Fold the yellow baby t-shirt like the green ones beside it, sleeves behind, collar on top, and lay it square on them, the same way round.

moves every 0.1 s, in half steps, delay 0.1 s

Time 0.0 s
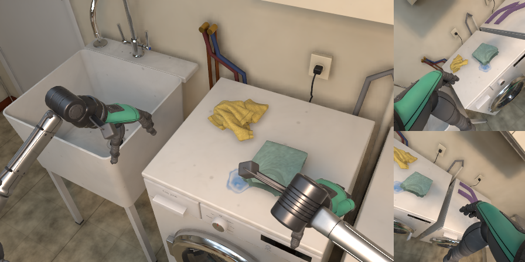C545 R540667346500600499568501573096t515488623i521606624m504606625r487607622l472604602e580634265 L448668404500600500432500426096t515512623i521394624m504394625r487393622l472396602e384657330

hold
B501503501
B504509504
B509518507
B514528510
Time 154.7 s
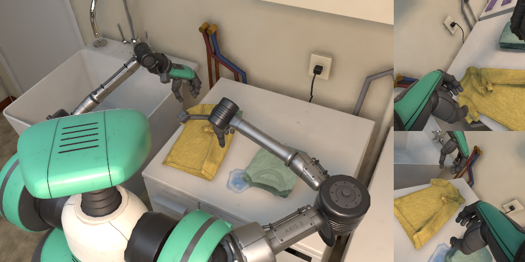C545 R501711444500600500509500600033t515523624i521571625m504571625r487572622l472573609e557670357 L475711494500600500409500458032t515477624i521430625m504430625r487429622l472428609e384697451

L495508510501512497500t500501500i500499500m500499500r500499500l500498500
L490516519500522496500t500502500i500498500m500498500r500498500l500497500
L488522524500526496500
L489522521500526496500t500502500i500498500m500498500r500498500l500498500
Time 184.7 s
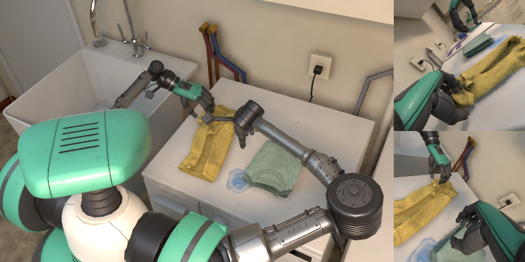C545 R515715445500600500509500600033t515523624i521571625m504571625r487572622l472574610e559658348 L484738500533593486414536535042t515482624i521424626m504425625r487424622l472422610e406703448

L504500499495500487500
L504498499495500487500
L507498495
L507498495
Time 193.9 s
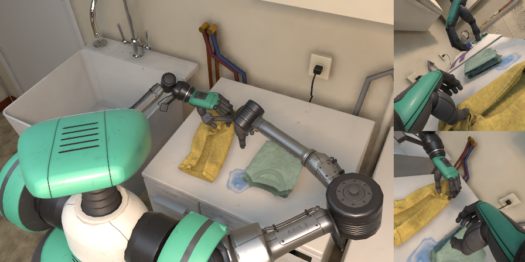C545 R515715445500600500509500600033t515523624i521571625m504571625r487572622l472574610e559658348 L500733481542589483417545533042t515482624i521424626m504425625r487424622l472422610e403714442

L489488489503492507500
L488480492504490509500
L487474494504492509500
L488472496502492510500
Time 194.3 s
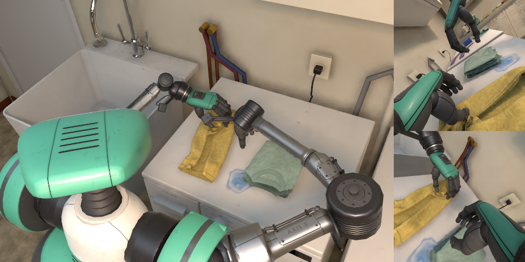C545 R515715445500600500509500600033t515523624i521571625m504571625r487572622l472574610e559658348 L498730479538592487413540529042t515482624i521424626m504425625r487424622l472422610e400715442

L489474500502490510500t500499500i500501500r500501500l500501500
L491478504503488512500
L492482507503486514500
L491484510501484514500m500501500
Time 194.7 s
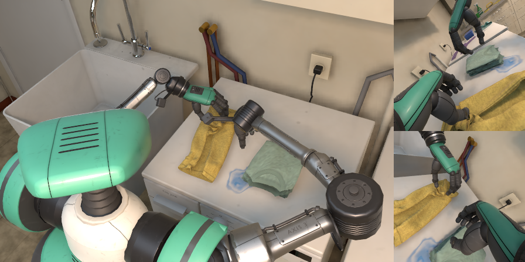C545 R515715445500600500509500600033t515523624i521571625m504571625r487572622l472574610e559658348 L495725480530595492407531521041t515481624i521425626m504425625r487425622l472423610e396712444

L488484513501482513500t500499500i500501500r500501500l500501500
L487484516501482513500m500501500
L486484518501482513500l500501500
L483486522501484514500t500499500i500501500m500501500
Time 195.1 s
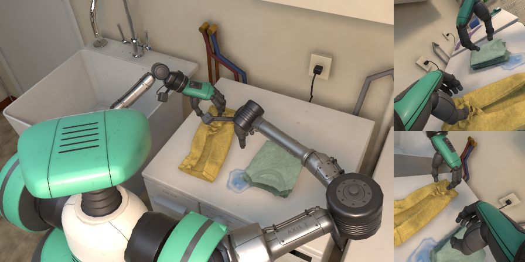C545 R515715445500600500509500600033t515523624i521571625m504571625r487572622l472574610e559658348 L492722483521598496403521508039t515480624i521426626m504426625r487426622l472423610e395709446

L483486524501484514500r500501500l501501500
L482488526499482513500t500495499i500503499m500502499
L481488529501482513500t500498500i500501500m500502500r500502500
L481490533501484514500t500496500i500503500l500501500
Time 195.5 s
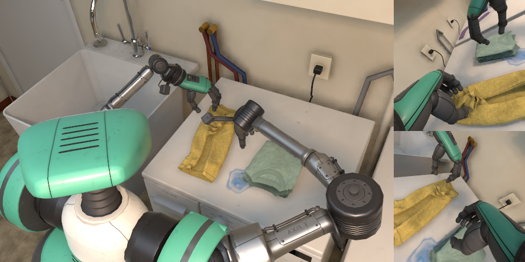C545 R515715445500600500509500600033t515523624i521571625m504571625r487572622l472574610e559658348 L488720489512599498401511496034t515477624i521428625m504428625r487427622l473424610e394705448

L482490535501484514500t500501500i500501500
L482492537501484513500t500501500l500502500
L480494538501484513500i500499500
L488494524501490508500
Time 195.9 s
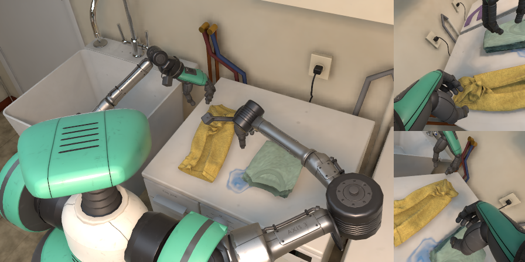C545 R515715445500600500509500600033t515523624i521571625m504571625r487572622l472574610e559658348 L483718497502600499401502484034t515478624i521429625m504428625r487428622l473426610e396700451

hold
L500500500
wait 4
L500500500
hold
hold
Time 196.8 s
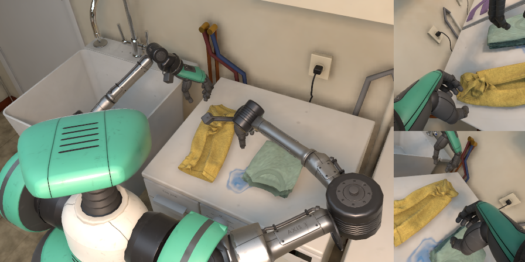C545 R515715445500600500509500600033t515523624i521571625m504571625r487572622l472574610e559658348 L483718498500600499402500483034t515478624i521429625m504428625r487428622l473426610e396700451

hold
R503502529501500502500e492494523 L500500511497494499500
R504504559500500506500 L500502522493490498500
R502506572501500508500 L499504526492488497500
R502508570501500508500 L501508525492488497500
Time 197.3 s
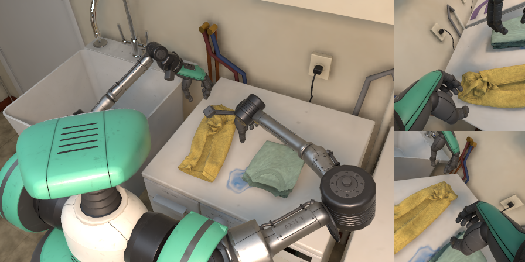C545 R516716455496600500509500600033t515523624i521571625m504571625r487572622l472574610e556658355 L483719502502600496403501477034t515478624i521429625m504428625r487428622l473426610e398699451

R504506565503500507500 L502506523493488498500
R502504561503500507500 L504504520493488498500
R504508559503500507500 L503504518493486498500
R503510557504500509500 L503506518492486497500
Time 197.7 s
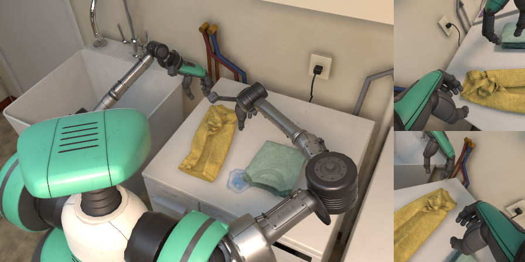C545 R516718468490599500509500600033t515523624i521571625m504571625r487572622l472574610e551661365 L483720506504599490405500468034t515478624i521429625m504428625r487428622l473426610e400697451

R503510552502500510500 L504508516492488497500
R502510549501500508500 L506510515492488497500
R500510545503500507500 L507510512493488498500
R501510540503500507500 L506508510493488498500
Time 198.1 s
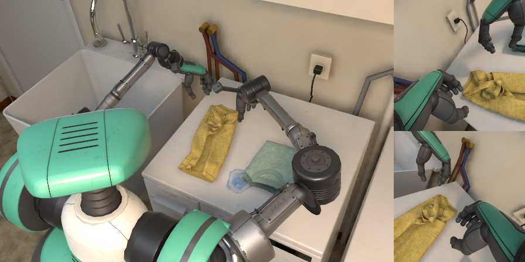C545 R516720479483599501508500600033t515523624i521571625m504571625r487572622l472574610e546666373 L485722509507599485409500459034t515478624i521429625m504428625r487428622l473426610e403697451

R502512538 L508508510495492498500
R501512536503500501500 L508510510499494498500
R499514535 L509512507499494498500
R500514532503502501500 L510514505499496498500
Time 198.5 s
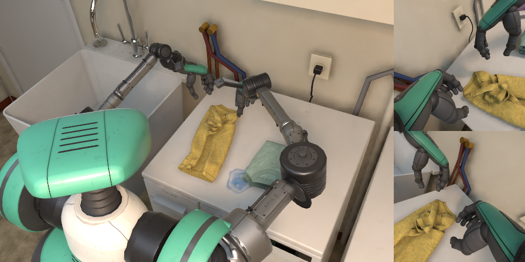C545 R516723486481598502508500600033t515523624i521571625m504571625r487572622l472574610e543668378 L486724511509598483411500454034t515478624i521429625m504428625r487428622l473426610e404697451

R499516530503502501500 L512514504499496498500
R500516528504500500500 L512514504501496497500
R498516529 L513516501501494497500
R499518526503500501500 L513516501499494498500
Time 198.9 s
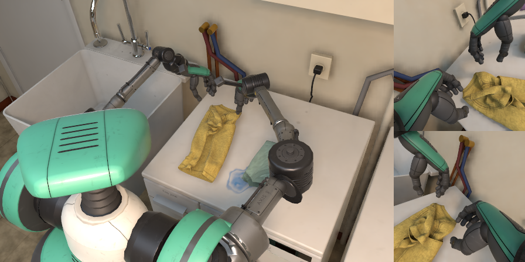C545 R515727494480598504508498600033t515523624i521571625m504571625r487572622l472574610e536673384 L489728512512598483413502451034t515478624i521429625m504428625r487428622l473426610e406698450

R498518522 L514518499499496498500
R499520520503500501500 L516518498499496498500
R498520518 L517520495499496498500
R499520513503502501500 L516518496499496498500
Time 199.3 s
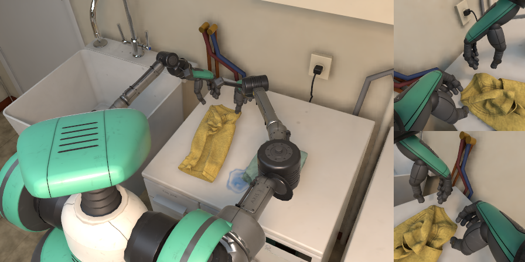C545 R515732498479598505508497600033t515523624i521571625m504571625r487572622l472574610e530676388 L493732512513598483414503448034t515478624i521429625m504428625r487428622l473426610e408699449

R498514507 L509512496499496498500
R501504502
hold
hold
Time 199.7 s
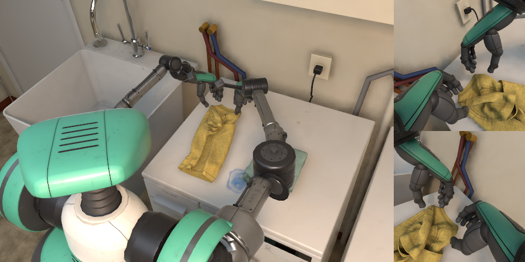C545 R515733499478597505509496600033t515523624i521571625m504571625r487572622l472574610e529677388 L494733512515597483415503447034t515478624i521429625m504428625r487428622l473426610e409700449

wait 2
R496502501 L502504499502502499500
R492506501502502499500 L503508497502504499500
R489510500503504501500 L503510497501504497500
R491510499503506501500 L503510497
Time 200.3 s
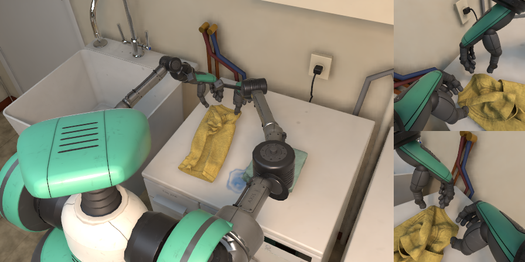C545 R514734500478597506510496599033t515523624i521571625m504571625r487572622l472574610e529678389 L494734511514598483415504448034t515478624i521429625m504428625r487428622l473426610e409701449

R494510500 L501510497502504499500
R496510500502504499500 L501510497502504499500
R498512501 L500510500
R498512501 L500512500
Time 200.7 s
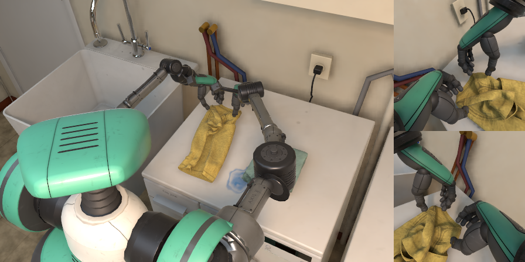C545 R512736500478597508513495599033t515523624i521571625m504571625r487572622l472574610e530678388 L495737511515598484413505450034t515478624i521429625m504428625r487428622l473426610e409702448

R498512501 L500512500
R500512500 L499512498
R502512499 L499512498
R501514497 L500512500
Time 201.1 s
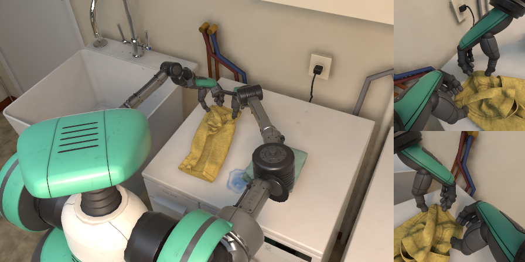C545 R512740500478597509514494599033t515523624i521571625m504571625r487572622l472574610e529680388 L495740511515597484413505450034t515478624i521429625m504428625r487428622l473426610e409703447

R499514498 L500514500
R500514500 L500512500e494502502
R500508500 L500508500e494500502
L500502500
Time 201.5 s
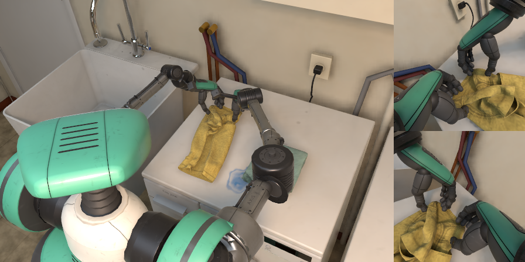C545 R512742500478597509514494599033t515523624i521571625m504571625r487572622l472574610e529681389 L495742511515597484413505450034t515478624i521429625m504428625r487428622l473426610e409703447

hold
hold
hold
R500502500
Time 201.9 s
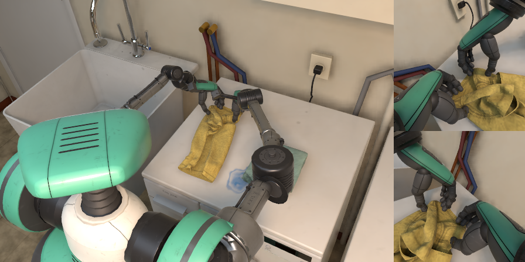C545 R512743500478597509514494599033t515523624i521571625m504571625r487572622l472574610e529681389 L495743511515597484413505450034t515478624i521429625m504428625r487428622l473426610e409703448

R498504501 L500504500
R498504501 L501506497
R498504501 L501506497
R500506500 L499508498
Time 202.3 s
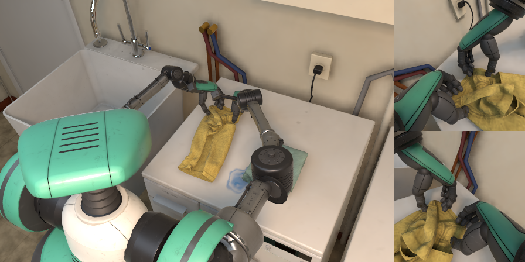C545 R512744500478597509514494599033t515523624i521571625m504571625r487572622l472574610e528682389 L495743511515597484413505450034t515478624i521429625m504428625r487428622l473426610e409703447

R500506500
R498506501
R498506501t500499501 L502508499
R498506501 Lt500501501
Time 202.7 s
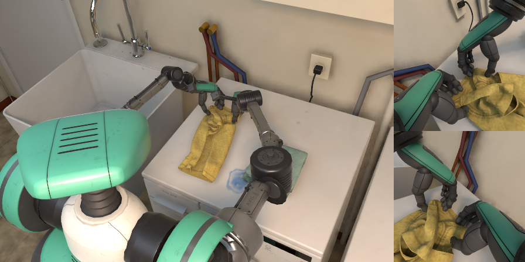C545 R512744500478597509514494599033t515523624i521571625m504571625r487572622l472574610e528682389 L495743511515597484413505450034t515477624i521429625m504428625r487428622l473426610e409704447

hold
R499508503t500498500
hold
hold
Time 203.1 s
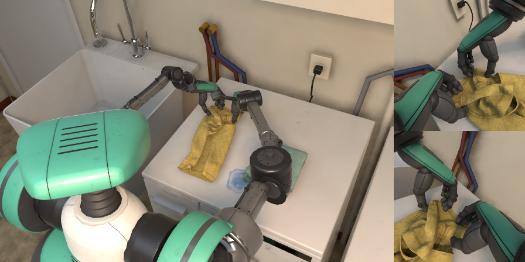C545 R512744500478597509514494599033t515523624i521571625m504571625r487572622l472574610e528682389 L495743511515598484413505450034t515477625i521429625m504428625r487428622l473426610e409703447

hold
R498508501498500501500t500498501
R498508501496500500500 L500510500499500503500t500502500
R499508503494500500500 L503510501497500508500
R499508503492502501500 L503510501495500510500
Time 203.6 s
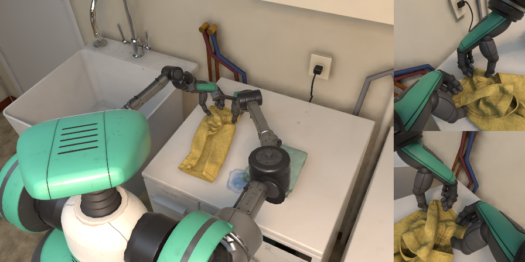C545 R512744500479597506514496599033t515523625i521571625m504571625r487572622l472574610e526682390 L495743511514598483413504450033t515477624i521429625m504428625r487428622l473426610e411702448

R499508503492502501500t501497500 L503510501495500510500
hold
R498506501497500499500
hold
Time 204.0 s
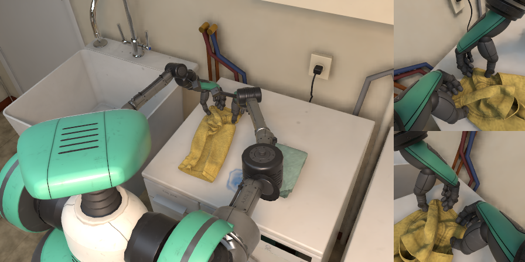C545 R512744500478598502515501599034t516522624i521571625m504571625r487572622l472574610e523682392 L496743511509598481413498450034t515478624i521429625m504429625r487428622l473426610e413700448

R500506500
R500508500 Lr501500500
Rt499498500 Lm499499501
hold
Rr501500500
Rt499498501
Lr499500500
Rt498498501 Lt501500500
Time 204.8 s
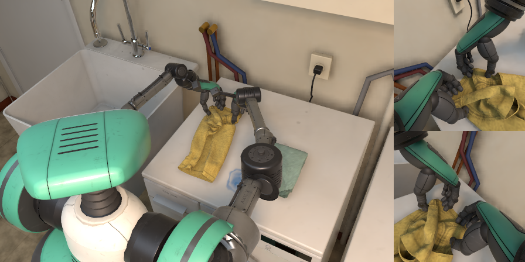C545 R512745500479598502514501599034t516522624i521571625m504571625r488572622l472574610e523682392 L496743511509598481413499450034t515478624i521429625m504429625r488428622l473426610e413700448

R500508500499498503500
R500508500498498505500r499500500 L498510501496500501500m500499502
R501508502496498506500
R501510502496496506500t499501500i500499500m500499500r499498500l500498500 L498510501496502501500t500498500i500502500m500501501r500502500l500501500
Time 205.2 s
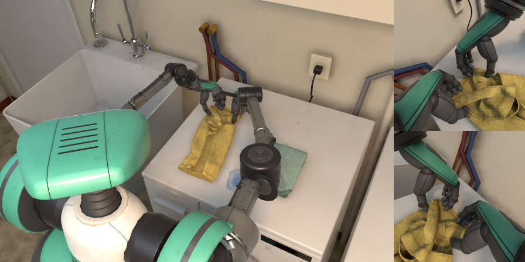C545 R512744500476597500513503599034t515522625i521571625m504571625r488572621l472574610e521683393 L495743511509598480413498450034t515478624i521429625m504429625r487428622l473426610e414700448

Rt500507499r500495500l500495500 Lt500492499i500504500m500501500r500506500l500506500
R500510500498500501500t501514497i500495500m500498500 L497512499498500501500t501483496i499508498m500504499
Rt501517496i500493499m500496499r500496500l500496500 Lt501479494i499510497m500506498r500505500l500505500
R499508498t501515496i500493499m500496499r500497501 L498510501i500508498m500505499r500504500l500503500
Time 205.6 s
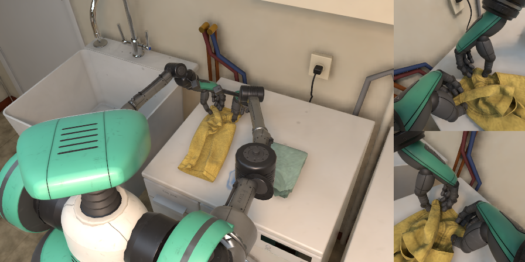C545 R512745500475597500512504599019t516533623i521566625m504568625r488567621l472569610e519683393 L495743511510598480413499451014t516463621i520437624m504433624r487433622l473432610e414700448

Rt501511497i500494498m500495499r500497501l500497500 Lt500493499m500504500l500503500
Ri500495499r500497501l500497500 Lt500498500i500503500m500503500r500504500l500503500
Rt500504499m500497500l500497500 Lm500503500r500504500l500503500
Rt500505499i500496500m500497500r499498501l500497500 Lt500498500i500503500m500503500r500505500l500503500
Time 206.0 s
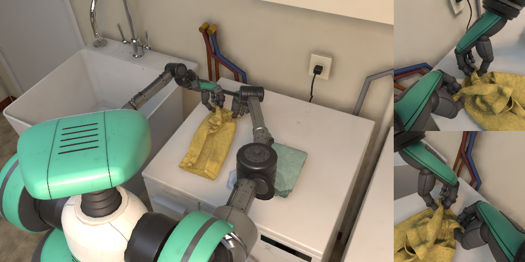C545 R512745500475597500512504599006t517542621i521561624m504564624r488563621l472566610e520683393 L496743511510598480413499451004t516457620i521440623m504437624r487436621l472435610e414700448

Rt500507498i500495499m500496500 L497510499t500499500l500503500
Rt500510496i500493498m500495499r500498501l500497500 Lt500496499i500505499m500503500r500504500
Rt501511496i500492498m500495499r500498500 Lt501492497i500507498m500504499r500503500l500503500
Rt501513494i499490497m500495498l500498500 Lt501489496i499508498m500504499r500503500
Rt501517492i499488496m500494498r500499500l500498500 Lt501484493i499511496m500505498
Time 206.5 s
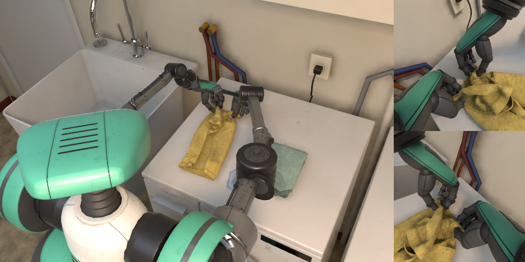C545 R512745500475597499512504599002t517544621i521560624m504561624r488559621l472561610e520683393 L496744511509598480413499451001t517457621i521441624m504441624r487441621l472440610e414700448

R500508500t502519491i499487495m501493498r500499501 Lt502482491i499513495m500506498r500502500l500501500
Rt502520490i500486495m501492498 Lt502480490i500515494m500506498r500503500l500502500
R499508498t502521489i500485494r500499501l501499500 L498510501m501506498
Ri500484494m500492497l500498500 Lt502479490i499516494m501506498
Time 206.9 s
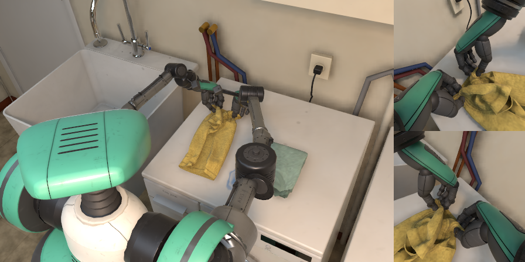C545 R512745500475597499512504599001t517544621i521560624m504560625r488557621l472560610e520683393 L495744511509598480413498451000t517455621i522441624m504442623r488444621l472442610e414700448

Rt502522489r499499501 Lm501507498r500502501l500501500
Rm500491497 L497510499t502479489
Lt502479489i499518493l500502500
Ri498483494l501499500 Lm500507497r500502500
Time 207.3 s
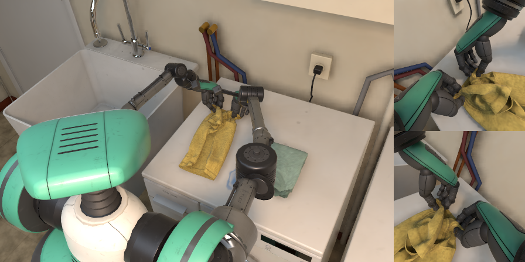C545 R512745500475597499512504599001t517545621i522561625m504560625r487555621l472558610e520683393 L496743511510598480413499451000t517455621i520440625m505443624r488445622l472443610e414700448

Rt502522488r500500501 Li500518493
Rt502523488 Lt503478489
Ri500482493m500491496 Lm500507497
Rl500499500 Lm500508497r500501500l500501500
Rr500500501 Lt502478488i499519493
hold
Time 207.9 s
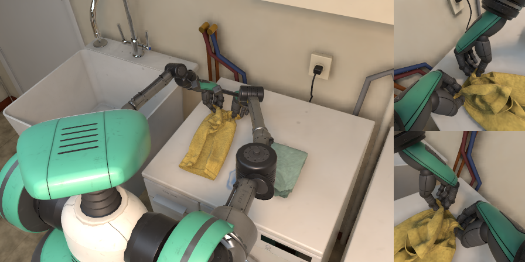C545 R512745500475597500512504599001t517544621i521560625m503560625r488554621l473557610e520683393 L496744511510598480413499451000t517455621i520441625m504444624r488446621l472445610e414700448

Lr500501500
Lt503477488m501508497r500502500
Rr500501500 Li501519492l500501500
hold
Li500520492
hold
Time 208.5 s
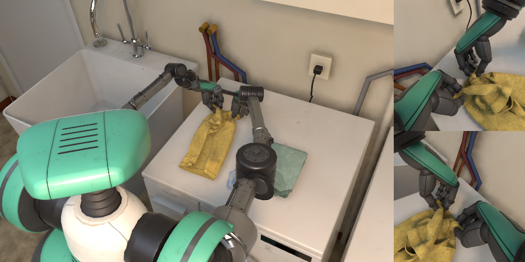C545 R512745500475597499512504599001t517544621i521560625m503559625r488554621l473556610e520683393 L496743511510598480413499451000t518455622i523441626m504445624r487448621l472446610e414700448

hold
Lt502476488m500508497
hold
Lr500501500
R499502498 L497506499t502476487i497520492m501508497l501501500
R499494496501498502500 L497498497
R497488493503498501500 L495490493497498499500m501509496r500501500
R498482490 L495484491t502476487r500501500
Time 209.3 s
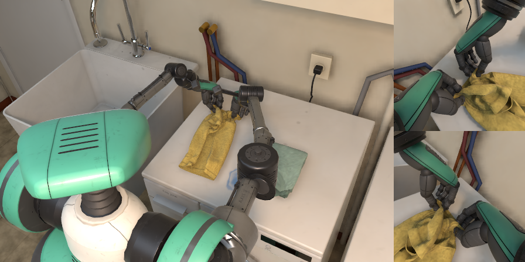C545 R512744500475597500511503599001t517544621i521560625m503559625r488555622l473556610e523683392 L495743510509597479413498451000t517454622i520441626m504445625r487448621l473447610e412701448

R496478489503498501500 L494480490499498496500t501483492i500517494m500506497
R495476487505498502500 L494478490t500491497i501512496m500504499r500501500l500501500
R495478487504500500500 L494478490t500492497
R494480485504500499500 L493478488504500499500t500491497r500501500
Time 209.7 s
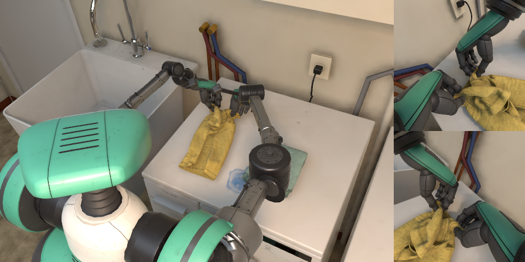C545 R511739497474597502511500599001t517544621i521560625m503559625r488555622l473556610e530680388 L494739508512597479413499450000t517455622i521441626m503445625r487449622l473448610e409702448

R491478482506500498500 L493478483506500498500
R492476480506500498500 L490476480506500498500
R491476478506500498500 L491476478506500498500m501505498r500501500
R491476476506498498500 L491476478505500496500i498512496
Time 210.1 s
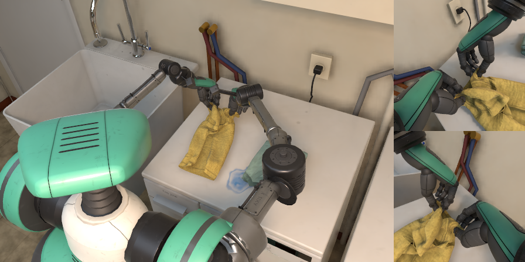C545 R509734494476597506511496599001t517544621i521560625m503560625r488555622l473556610e537676383 L493734505513598483414503450000t517455623i522442626m504445626r487450622l473448610e402705448

R488478475506498498500 L491478476505500496500
R489478477506500498500 L489478477506500498500
R489480477506500498500 L488478475506500498500t500490496l500501500
R491480476506500498500 L488478475506502498500
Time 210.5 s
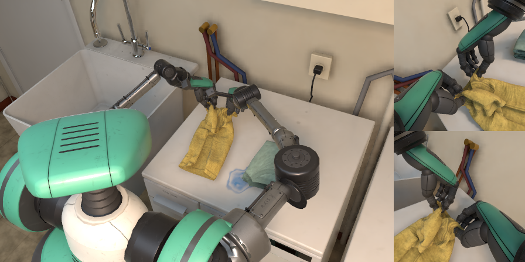C545 R507730490477597510510492599001t517544621i521560625m503560625r488555622l473556610e541673380 L491730500515598487414506450000t517456623i521442626m504445626r487450622l473448610e398706448

R490482474504498499500 L489482477506500498500
R490482474504496499500 L491484476504500499500
R488484475503494497500 L491484476504500499500
R488486475505494496500 L490484474504500499500
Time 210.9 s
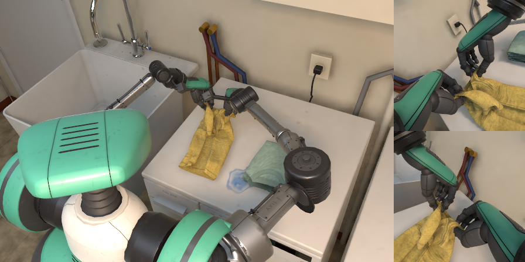C545 R505726484479597514509487599001t517544621i521560625m503560625r488555622l473556610e546669374 L489725495517598491414510450000t517455623i521442626m504445626r487450622l473449610e391708447

R488486475505494496500 L487484473506500498500
R489486472503494497500 L487486473506500498500
R489486472503496497500 L487488473504500499500
R489488472503496497500 L489486472504500499500
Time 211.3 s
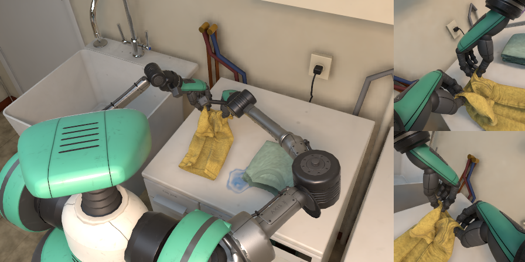C545 R503723478481597517504484599000t517545621i521560625m503560625r488555622l473556610e549668370 L486722489518598495414514451000t517455623i521442626m504445626r487450622l473449610e386710445

R488488470505494496500 L489488472504500499500
R486488471505494496500 L488488470506502498500
R486488471503494497500r500499500 L486488471506502498500
R486490471503494497500m501490496 L486490471504500499500
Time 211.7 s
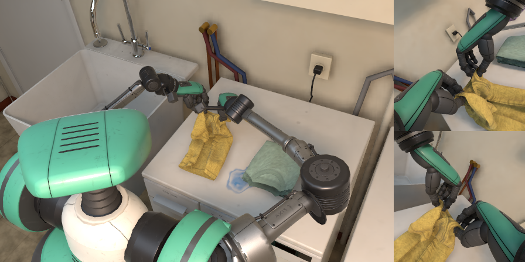C545 R501720472484597520500480598000t517545621i521560625m503560625r488555622l473556610e552666365 L484720483520598499414517452000t517455623i521442626m504445626r487450622l473449610e381711444

R489494478t502523488 L491494478502500499500e481496497
hold
R499500498
R500502500500500500500 L500500500
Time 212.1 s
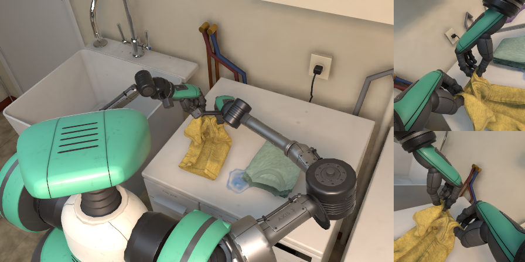C545 R499719469484597520498479598000t517545621i521561625m503559625r488554622l473556610e553666363 L483718479520598500414518452000t517455623i521442626m504445626r487450622l473449610e379710444

hold
hold
hold
hold
hold
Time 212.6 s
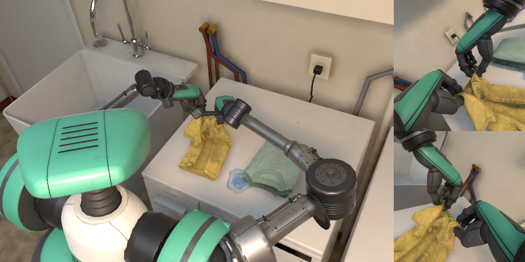C545 R499719469484597521498479598000t517545621i521561625m503559625r488554622l473556610e553666363 L483718479520598500414518452000t517455623i521442626m504445626r487450622l473449610e379710444

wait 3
R499498496 L499498496498494494500
R499498492502498499500 L497498493495488491500
R498498490 L495498491494486490500
R496498491502498499500 L495498491494486490500
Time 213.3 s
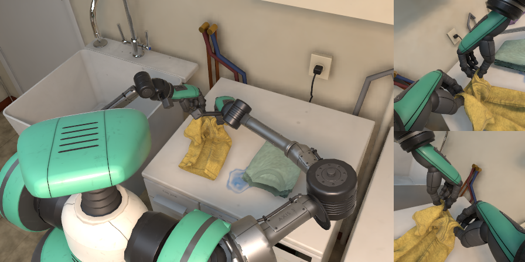C545 R499719468484597521497478598000t517545621i521561625m503559625r488554622l473556610e553666363 L483718479523597499417520448000t517455623i521442626m504445626r487450622l473449610e378711443

R498498490 L495498493494486490500
R498498490 L497500493494486490500
R498500490502498499500 L496500491494488490500
R496498491 L496498491494488490500
